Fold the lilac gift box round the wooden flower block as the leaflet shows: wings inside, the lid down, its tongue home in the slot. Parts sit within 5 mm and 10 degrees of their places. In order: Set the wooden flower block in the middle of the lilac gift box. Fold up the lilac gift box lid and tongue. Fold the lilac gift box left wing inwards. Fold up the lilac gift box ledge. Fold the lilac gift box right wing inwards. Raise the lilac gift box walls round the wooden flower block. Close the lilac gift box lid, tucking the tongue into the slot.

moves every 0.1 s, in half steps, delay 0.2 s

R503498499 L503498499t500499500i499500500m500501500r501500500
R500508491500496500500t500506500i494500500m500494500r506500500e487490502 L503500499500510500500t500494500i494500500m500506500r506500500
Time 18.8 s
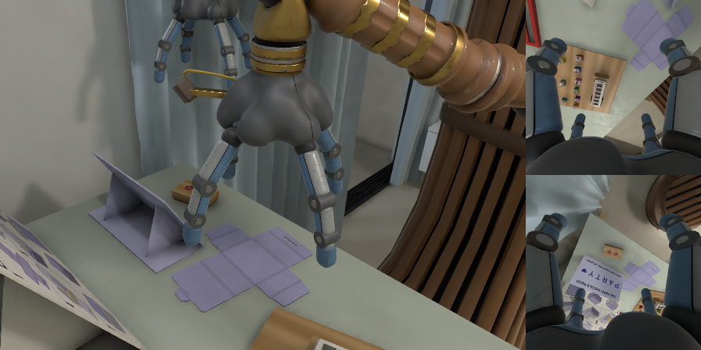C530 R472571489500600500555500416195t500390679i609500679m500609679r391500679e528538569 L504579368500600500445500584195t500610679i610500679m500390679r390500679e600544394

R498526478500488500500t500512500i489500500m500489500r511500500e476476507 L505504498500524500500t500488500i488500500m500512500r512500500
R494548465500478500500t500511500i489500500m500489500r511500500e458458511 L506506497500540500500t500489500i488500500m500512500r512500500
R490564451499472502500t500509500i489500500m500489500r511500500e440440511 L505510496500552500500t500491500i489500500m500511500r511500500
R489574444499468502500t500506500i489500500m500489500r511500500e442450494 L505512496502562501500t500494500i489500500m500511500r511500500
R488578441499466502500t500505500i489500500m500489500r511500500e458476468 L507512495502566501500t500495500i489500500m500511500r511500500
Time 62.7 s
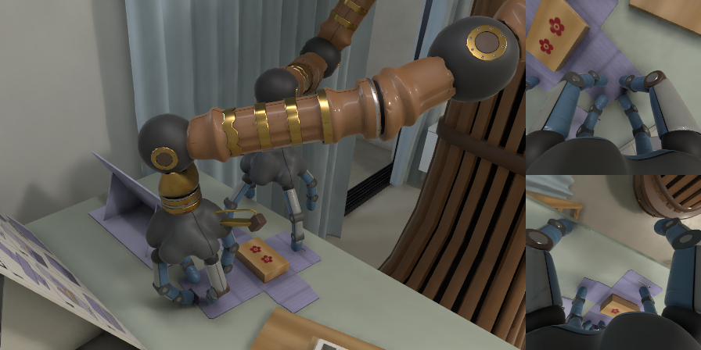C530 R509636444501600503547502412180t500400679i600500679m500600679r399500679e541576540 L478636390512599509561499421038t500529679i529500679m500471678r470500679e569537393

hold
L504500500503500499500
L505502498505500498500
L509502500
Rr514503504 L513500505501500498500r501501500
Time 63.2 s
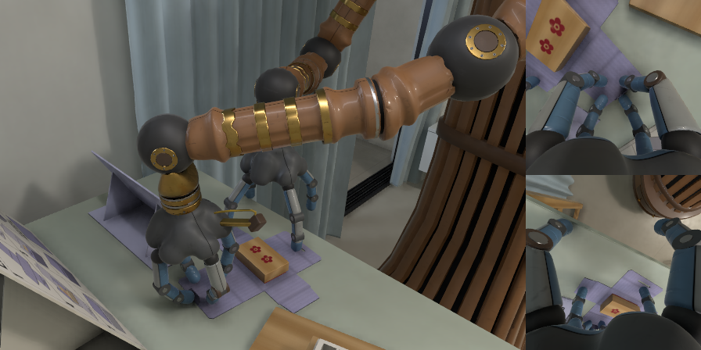C530 R509637444501600503547502412180t500400679i600500679m500600679r399500679e541576540 L478636390512599509561499421038t500529679i529500679m500471678r471500679e569536393

L513500505
Rm494491502 L511500506
hold
Lr505501498
Rr515503503 Lr506500498
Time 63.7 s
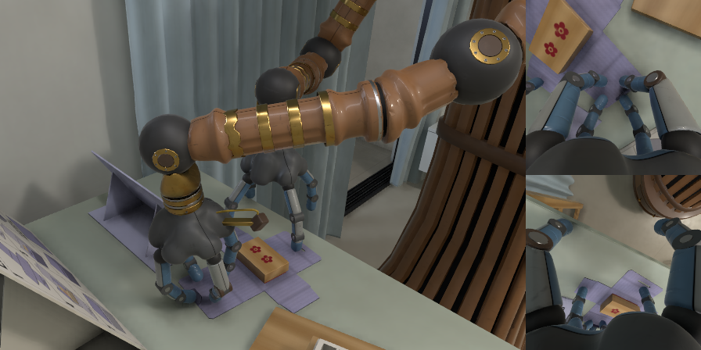C530 R509636444501600503547502412180t500400679i600500679m500600679r399500679e541576540 L479636391513599510561500421038t500529679i529500679m500471678r469500680e570537392

Lr507500498
hold
Lr508500497
L508502502
L510498503r509500497
L510494503
L508488502r511500496
Rr515503502 L508480502r513501495
L512476504
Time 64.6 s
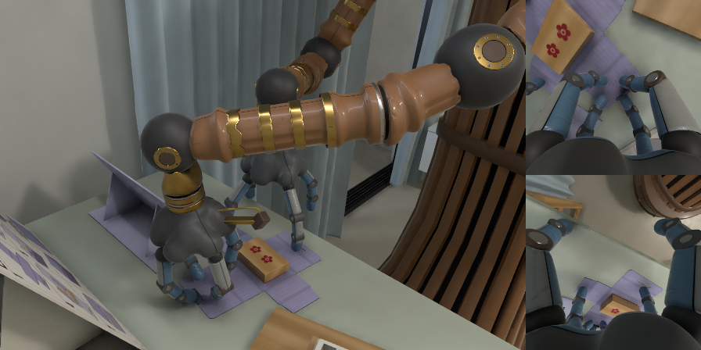C530 R509637444501600503547502412180t500400679i600500679m500600679r400500679e542576540 L480635391513599510561500421038t500529679i529500679m500471678r467500681e571538391

L512476507r514501494
L516476509r515501493
Rm493490503r516504503 L521474511r516501493
L524474515r517500492
L527478517r517501493
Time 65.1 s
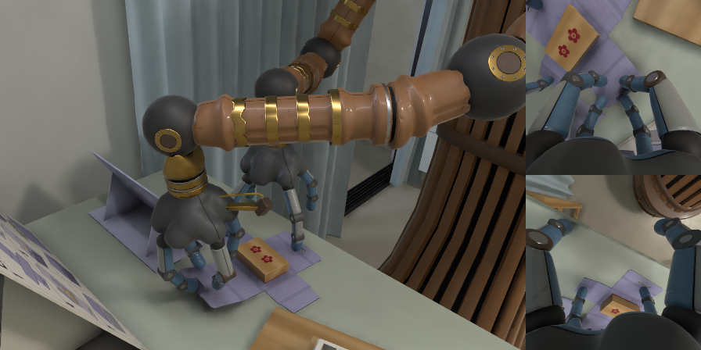C530 R509637444501600503547502412180t500400679i600500679m500600679r400500678e541576540 L481629392513599510561500421038t500529679i529500679m500471678r466500681e575541388

Rr516504504 L506492501
L474508477
L462522468r503501499
Rr517503504 L475532480r499501501
L491532491r491500504
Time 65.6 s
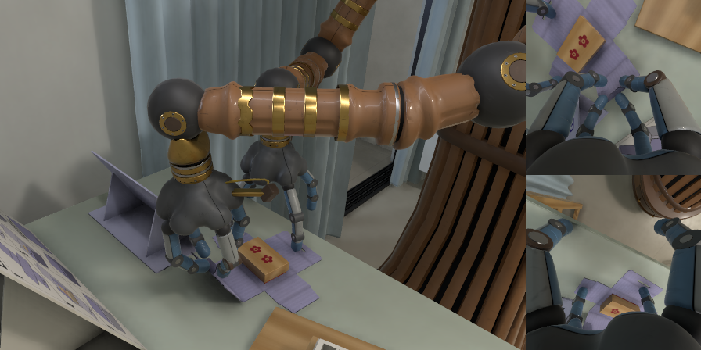C530 R509636444501600503547502412180t500400679i600500679m499600679r399500678e541576540 L481625392513599510561500421038t500529679i529500679m500471678r483500674e575540387

L503524499r489500505
L508514502r490499504
L511506506
L511496506
L514490508r499499501
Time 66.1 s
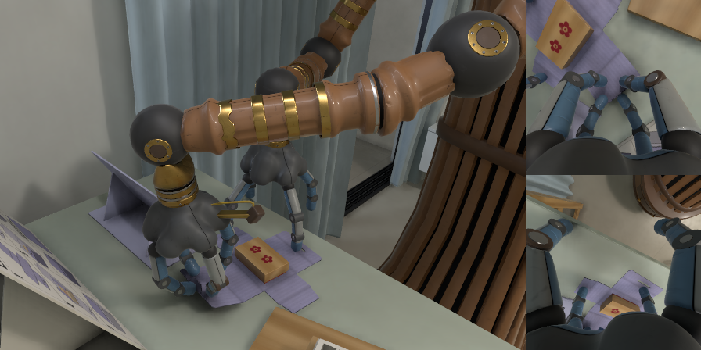C530 R509637444501600503547502412180t500400679i600500679m500600679r400500679e541576540 L478632390514598511561500421038t500528679i529500679m500471678r475501677e569535392

Rm494489502 L519484510
L522482514
L528480520r504500498
L532478524r507500497
Rr516503504 L539480528r510500496e531524485
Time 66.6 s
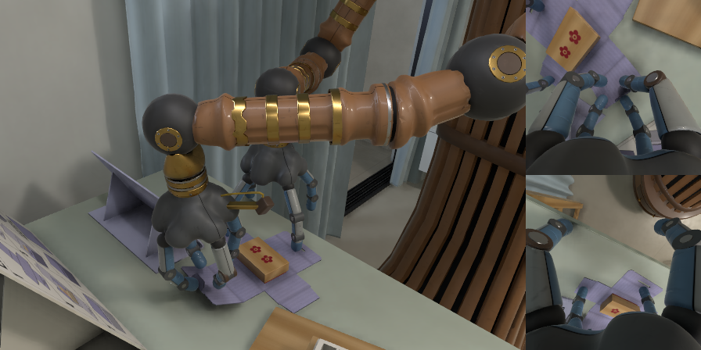C530 R509636444501600503547502412180t500400679i600500679m500600679r400500679e541576540 L481628392513599510561500421038t500528679i529500679m500471678r465500681e575541388

L543486530r512500496
L545494531r511500497
Rr516503503 L542502532r508500499
L535506528r503500500
L531508523
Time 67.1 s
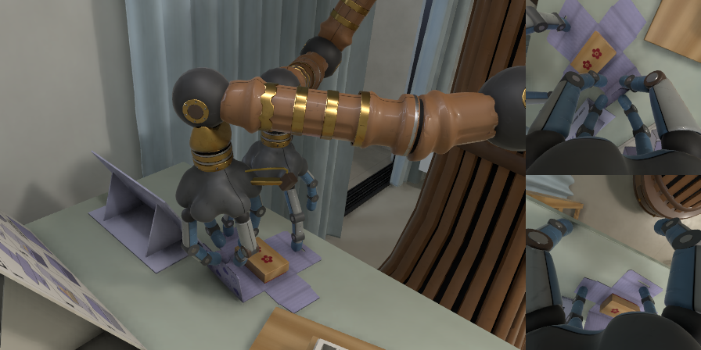C530 R509636444501600503547502412180t500400679i600500679m500600679r400500679e541576540 L489622398512599510561500421038t500529679i529500679m500471678r472500677e586550384

L526512519r499500500
L522514514r498500501
Rm494490503 L505504503r498500501
L482488483r498500501
L464486469r498500501
